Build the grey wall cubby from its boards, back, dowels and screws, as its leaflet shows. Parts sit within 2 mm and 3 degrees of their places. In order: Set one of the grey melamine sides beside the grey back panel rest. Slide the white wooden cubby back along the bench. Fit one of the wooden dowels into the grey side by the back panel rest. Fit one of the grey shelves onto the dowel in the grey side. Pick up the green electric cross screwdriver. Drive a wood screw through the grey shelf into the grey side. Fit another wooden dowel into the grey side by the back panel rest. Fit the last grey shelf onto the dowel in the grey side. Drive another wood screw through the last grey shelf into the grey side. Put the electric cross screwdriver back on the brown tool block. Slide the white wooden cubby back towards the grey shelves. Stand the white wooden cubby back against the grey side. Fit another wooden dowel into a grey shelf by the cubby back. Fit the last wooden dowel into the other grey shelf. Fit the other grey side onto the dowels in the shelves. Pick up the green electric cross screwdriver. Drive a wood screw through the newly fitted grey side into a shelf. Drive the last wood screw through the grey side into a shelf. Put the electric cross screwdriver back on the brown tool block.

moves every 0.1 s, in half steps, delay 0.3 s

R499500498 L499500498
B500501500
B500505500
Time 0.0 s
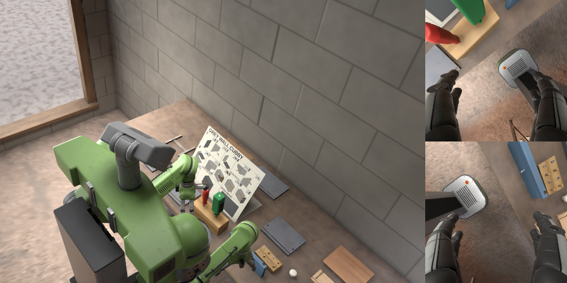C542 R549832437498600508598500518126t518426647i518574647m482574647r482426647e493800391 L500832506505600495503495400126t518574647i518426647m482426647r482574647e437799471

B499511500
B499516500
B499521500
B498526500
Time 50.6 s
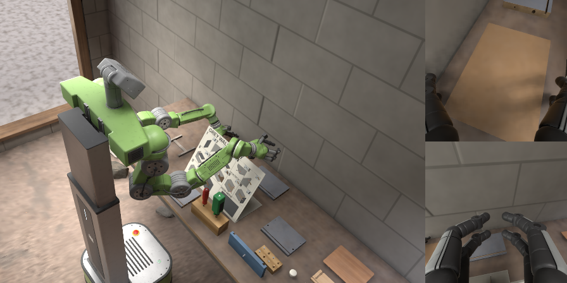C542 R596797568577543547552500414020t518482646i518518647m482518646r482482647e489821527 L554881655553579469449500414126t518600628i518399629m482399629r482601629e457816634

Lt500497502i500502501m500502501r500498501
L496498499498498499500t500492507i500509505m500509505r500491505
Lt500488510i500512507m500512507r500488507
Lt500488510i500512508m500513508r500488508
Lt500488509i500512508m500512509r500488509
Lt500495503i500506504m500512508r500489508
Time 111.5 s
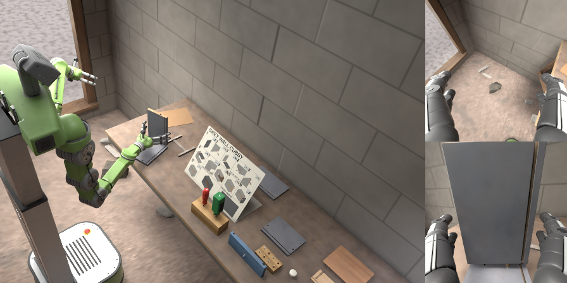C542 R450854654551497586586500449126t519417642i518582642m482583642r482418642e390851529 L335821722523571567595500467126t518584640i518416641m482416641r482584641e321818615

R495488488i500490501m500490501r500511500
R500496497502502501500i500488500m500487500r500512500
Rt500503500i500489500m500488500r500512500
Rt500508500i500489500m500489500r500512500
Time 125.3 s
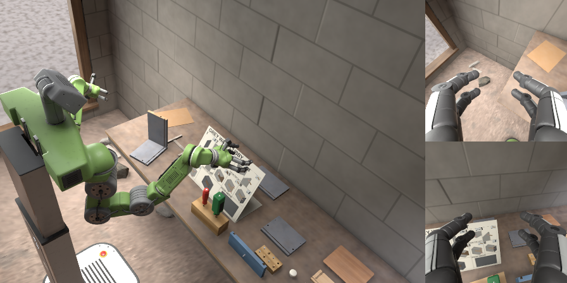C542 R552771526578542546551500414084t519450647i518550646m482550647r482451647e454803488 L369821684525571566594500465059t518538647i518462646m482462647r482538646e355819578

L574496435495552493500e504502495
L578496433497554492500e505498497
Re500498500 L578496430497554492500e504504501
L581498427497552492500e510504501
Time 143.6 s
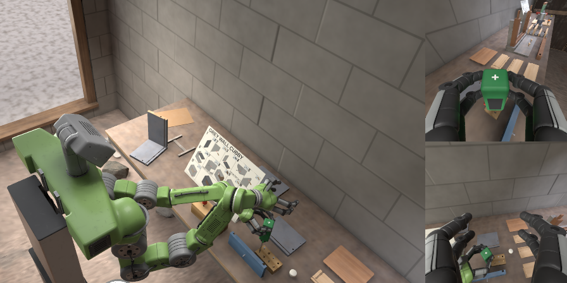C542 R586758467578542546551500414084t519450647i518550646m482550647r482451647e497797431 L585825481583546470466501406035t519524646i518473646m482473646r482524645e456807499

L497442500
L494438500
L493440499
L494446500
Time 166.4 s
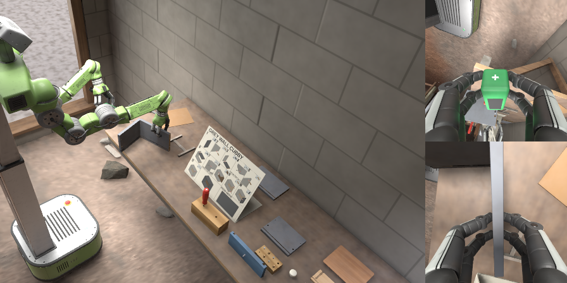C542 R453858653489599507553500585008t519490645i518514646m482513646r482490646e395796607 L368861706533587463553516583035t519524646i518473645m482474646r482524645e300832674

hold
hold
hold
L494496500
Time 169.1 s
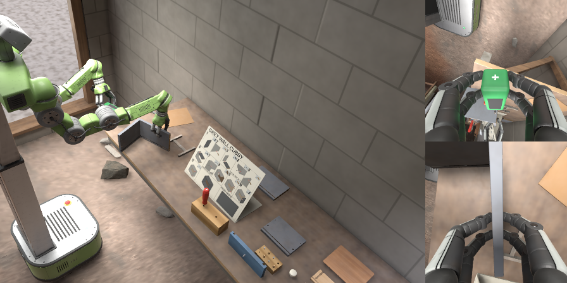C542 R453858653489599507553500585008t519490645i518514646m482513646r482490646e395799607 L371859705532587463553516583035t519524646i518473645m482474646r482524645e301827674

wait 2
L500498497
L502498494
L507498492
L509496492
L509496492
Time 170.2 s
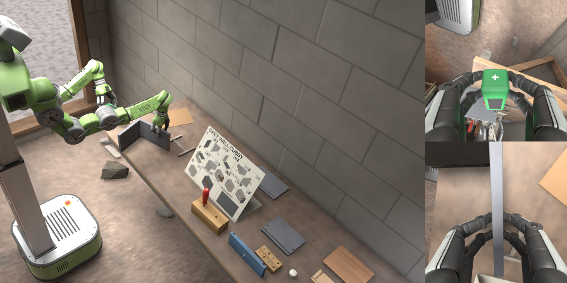C542 R453858653489599507553500585008t519490645i518514646m482513646r482490646e395799607 L374859703532587463553516583035t519524646i518473645m482474646r482524645e302828674

L501496496
Rt500531480m500451460r500546465
hold
Lt499465484i501551467r501451467
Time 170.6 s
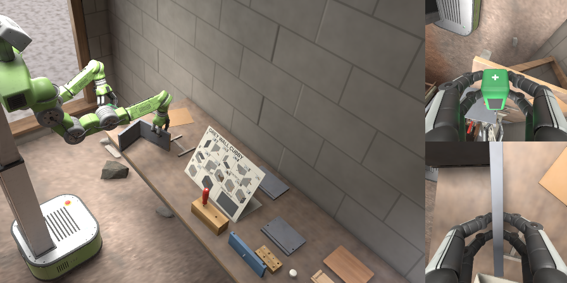C542 R453858653489599507553500585008t518490645i518514646m482513646r482490646e395798607 L374859703532587463553516583035t519524646i518473645m482474646r482524645e302827673

hold
hold
hold
hold
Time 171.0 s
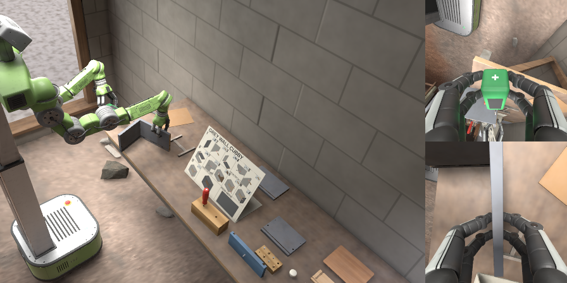C542 R453858653489599506553500585008t519490645i518514646m482513646r482490646e395798607 L374859703531587463553516583035t519524646i518473645m482474646r482524645e302827673

hold
hold
hold
hold
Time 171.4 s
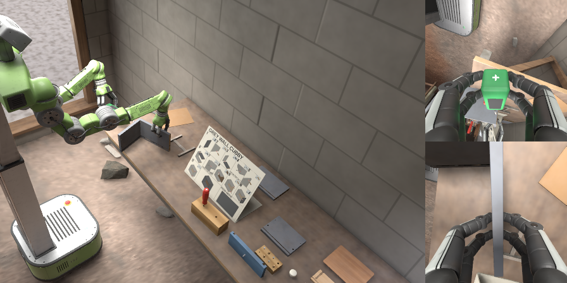C542 R453858653489599506553500585008t519490645i518514646m482513646r482490646e395798607 L374859703532587463553516583035t518524646i518473645m482474646r482524645e302827673

L494494500
L488494505
L482496508
L478500510
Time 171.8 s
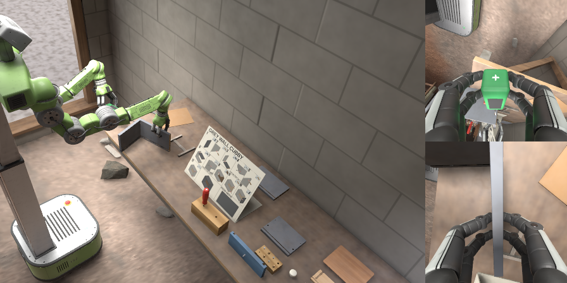C542 R454858653489599506553500585008t519490645i518514646m482513646r482490646e395798607 L374859703531587463553516583035t518524646i518473645m482474646r482524645e302827673

L475504510498500499500
L475508510
L483506507
hold
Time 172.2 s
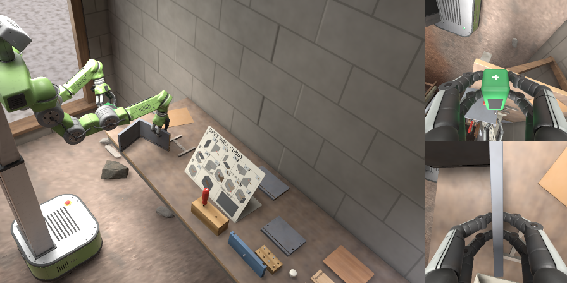C542 R453858653489599507553500585008t519490645i518514646m482513646r482490646e395799607 L371859705532587463553516583035t518524646i518473645m482474646r482524645e301827674

L497496500500500500500
hold
hold
hold
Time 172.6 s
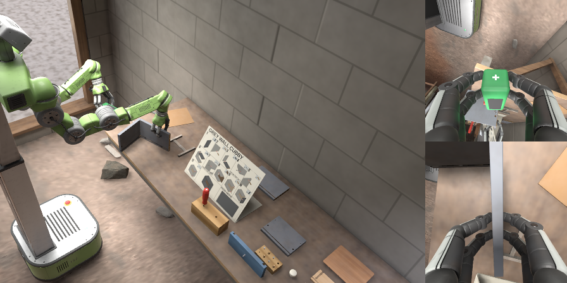C542 R453858653489599507553500585008t519490645i518514646m482513646r482490646e395799607 L368861707532587462553516583035t518524646i518473645m482474646r482524645e299828674

hold
hold
hold
hold
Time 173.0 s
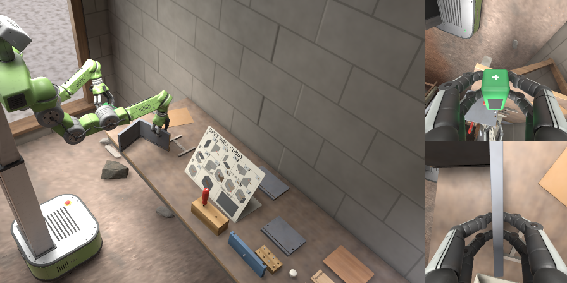C542 R453858653489599507553500585008t519490645i518514646m482513646r482490646e395799607 L368861707532587462553516583035t518524646i518473645m482474646r482524645e299828674

L505490494
L511484491
L513484491
L511490491500500497500
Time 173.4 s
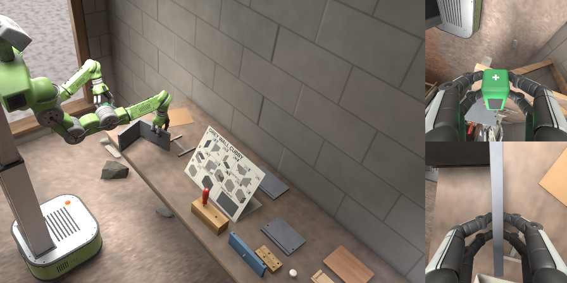C542 R453858653489599507553500585008t519490645i518514646m482513646r482490646e395799607 L368861707532587462553516583035t518524646i518473645m482474646r482524645e299828674

L505496494
hold
hold
hold
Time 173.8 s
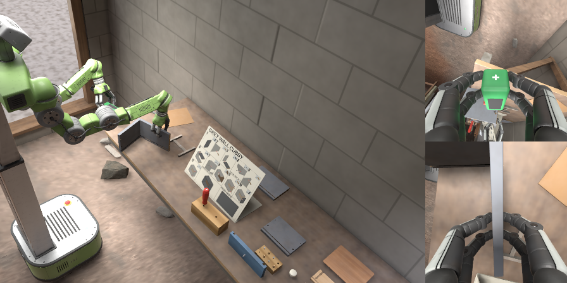C542 R453858653489599507553500585008t519490645i518514646m482513646r482490646e395799607 L371859705532587463553516583035t518524646i518473645m482474646r482524645e301827674

hold
hold
hold
hold
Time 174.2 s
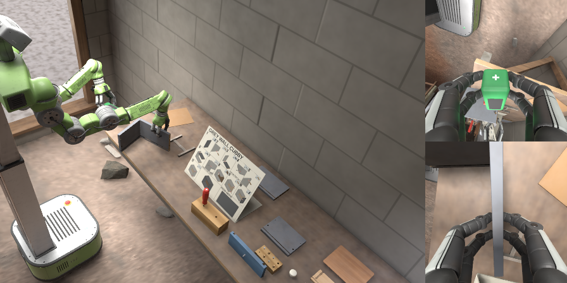C542 R453858653489599507553500585008t519490645i518514646m482513646r482490646e395799607 L371859705532587463553516583035t518524646i518473645m482474646r482524645e301827674

hold
L500494500
Ri500451459m500451459r500545466 L503492500
L505494497
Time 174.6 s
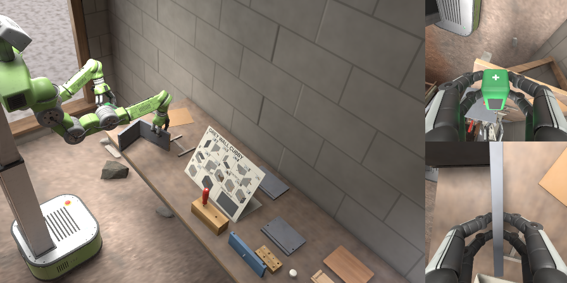C542 R453858653489599507553500585008t519490645i518514646m482513646r482490646e395799607 L371859705532587462553516583035t518524646i518473645m482474646r482524645e301827674

L509496492
L511496491
L508496491
L502496494
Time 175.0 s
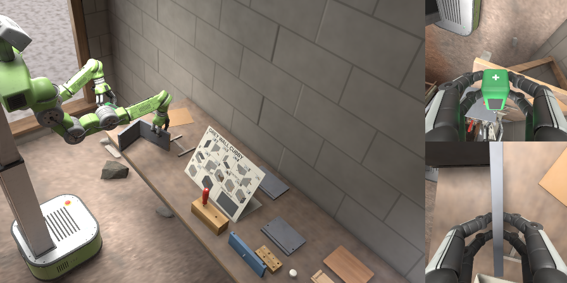C542 R453858653489599507553500585008t519490645i518514646m482513646r482490646e395799607 L372859705532587462553516583035t518524646i518473645m482474646r482524645e301827674

hold
hold
hold
hold
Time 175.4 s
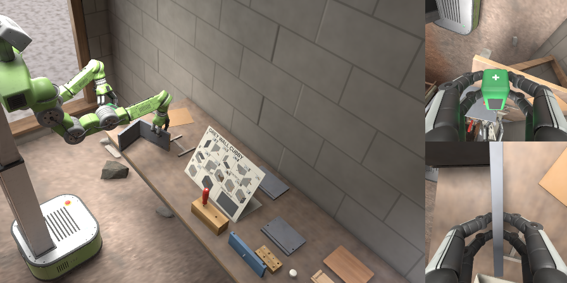C542 R453858653489599507553500585008t519490645i518514646m482513646r482490646e395799607 L374858703532587463553516583035t518524646i518473645m482474646r482524645e302827674

hold
hold
hold
hold
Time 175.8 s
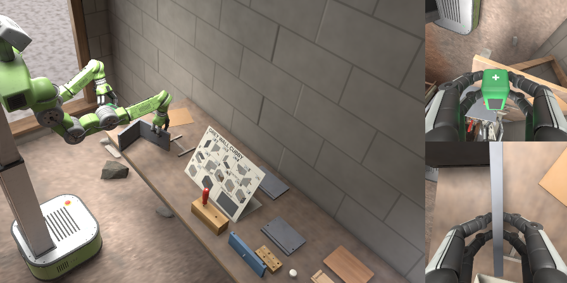C542 R453858653489599507553500585008t519490645i518514646m482513646r482490646e395799607 L374858703532587463553516583035t518524646i518473645m482474646r482524645e302827674

R496498499 L503498497
L507500492
R496500499 L509502489
R494502500 L511500491
R494504500 L508498494
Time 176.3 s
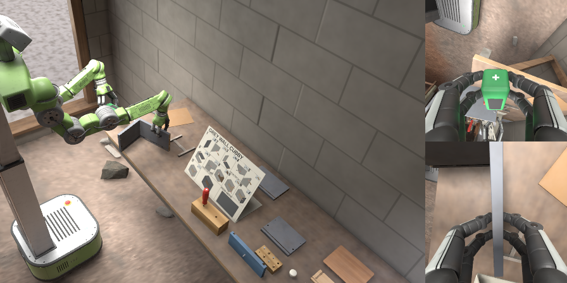C542 R453858653489599507553500585008t519490645i518514646m482513646r482490646e395799607 L375859703532587463553516583035t518524646i518473645m482474646r482524645e302827674

R494506500 L507496492
R493510502 L508496491
R492512503 L511496491
Lt501465483i500550468r500451466
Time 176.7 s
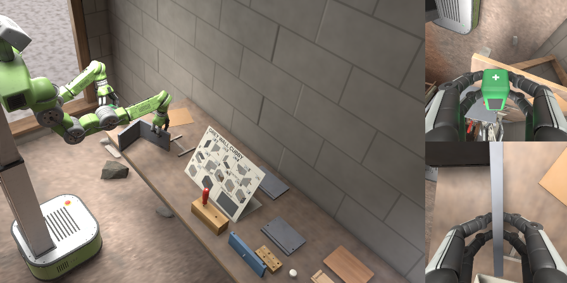C542 R453858653489599507553500585008t519490645i518514646m482513646r482490646e395799607 L377859702532587463553516583035t518524646i518473645m482474646r482524645e303827673

hold
hold
hold
hold
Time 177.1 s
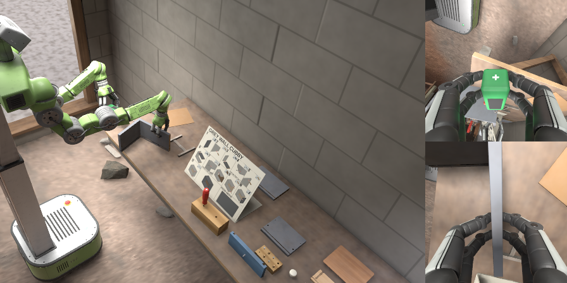C542 R453858653490599507553500585008t518489645i518513646m482513646r482489646e395799607 L377859701532587463553516583035t519524646i518473645m482474646r482525645e304827673

hold
L505496494
hold
L505496494
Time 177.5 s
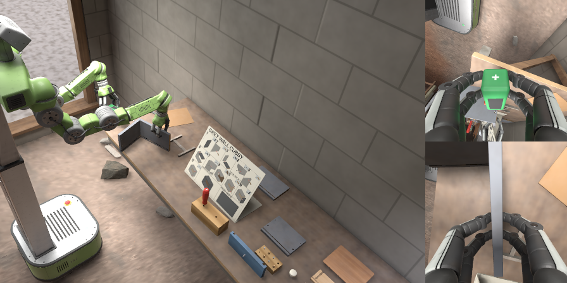C542 R453858653490599507553500585008t518490645i518513646m482513646r482489646e395799607 L377859701532587463553516583035t519524646i518473645m482474646r482525645e304827673

R489512504 L507496492
hold
L508496494
hold
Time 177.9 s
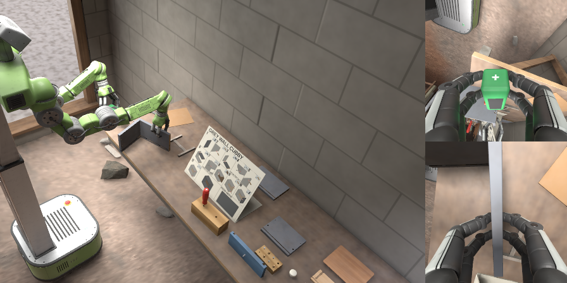C542 R453858653490599507553500585008t518490645i518513646m482513646r482489646e395799607 L377859701532587463553516583035t519524646i518473645m482474646r482525645e304827673

L508496491
L508496491
R488514505 L509496492
L511496491
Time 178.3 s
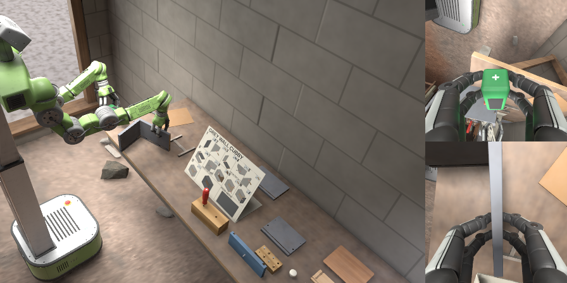C542 R453858653490599507553500585008t518490645i518513646m482513646r482489646e395799607 L378860701532587463553516583035t519524646i518473645m482474646r482525645e304827674

Rt500533478i500453464m500453463r500547462
L511496491t499462479i500550471r500451470
L512496489
hold
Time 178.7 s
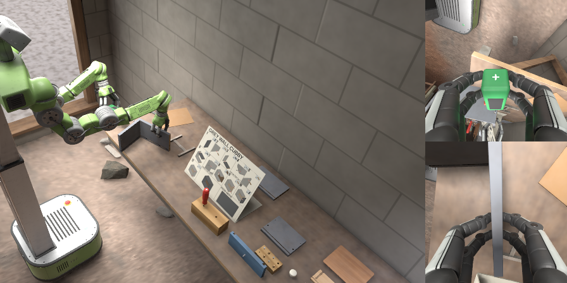C542 R453858653490599507553500585008t518490645i518513646m482513646r482489646e395799607 L378860701532587463553516583035t519524646i518473645m482474646r482525645e304827674

hold
R486516507 L512496489
L512496489
L513494488
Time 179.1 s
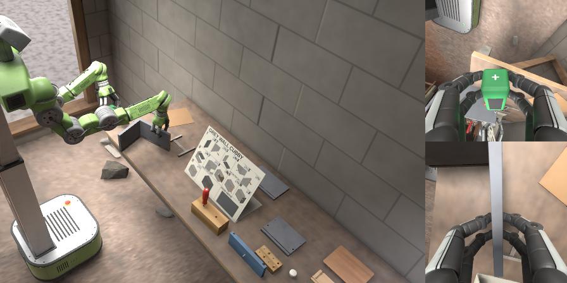C542 R453858653490599507553500585008t518490645i518513646m482513646r482490646e395799607 L378860701532587463553516583035t519524646i518473645m482474646r482524645e304827674

hold
L515496489
L515496489
R485518508 L513494488
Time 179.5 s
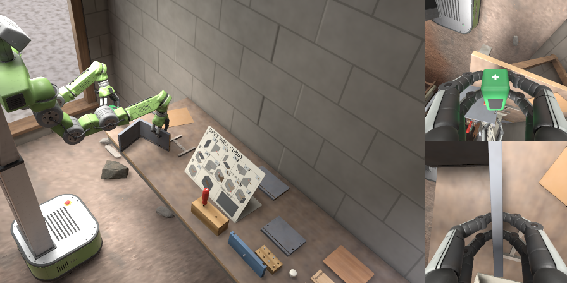C542 R453858653490599507553500585008t518490645i518513646m482513646r482490646e395799607 L378860701532587463553517583035t519524646i518473645m482474646r482525645e305827673

L515494486
hold
L516494487
L516496487
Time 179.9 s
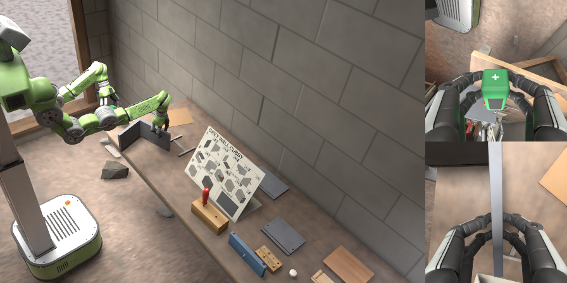C542 R453858653490599507553500585008t518490645i518513646m482513646r482490646e395799607 L379860700532587462553517583035t519524646i518473645m482474646r482525645e305827674

L516496487
R484518510 L516494487
L516494487
R484520510 L517494486
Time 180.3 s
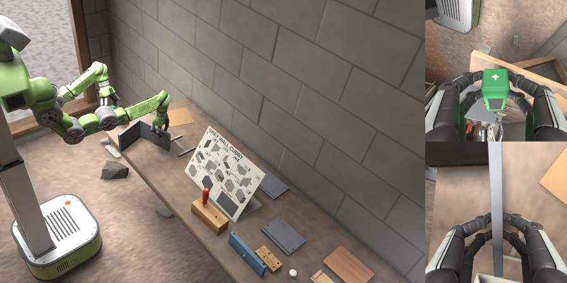C542 R453858653490599507553500585008t518490645i518513646m482513646r482490646e395799607 L379860700532587462553517583035t519524646i518473645m482474645r482525645e305827674

hold
L516496485
L517496486
R481520510 L517496486
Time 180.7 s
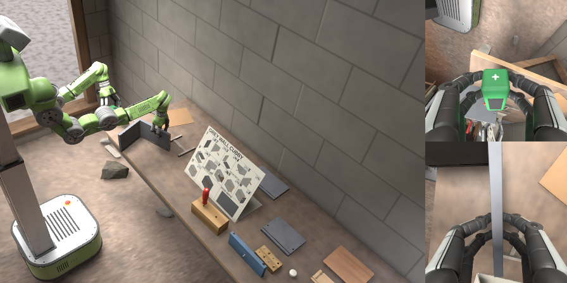C542 R453858653490599507553500585008t518490645i518513646m482513646r482490646e395799607 L379860700531587462553517583035t519524646i518473645m482474645r482525645e305827674

hold
L517494486
L519494484
hold
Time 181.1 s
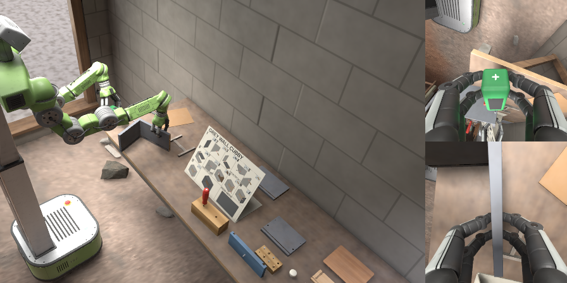C542 R453858653490599507554499584008t518490645i518513646m482513646r482490646e395799607 L380860700531587462553517583035t519524646i518473645m482474645r482525645e306827674

R481522513
L519496484
hold
hold
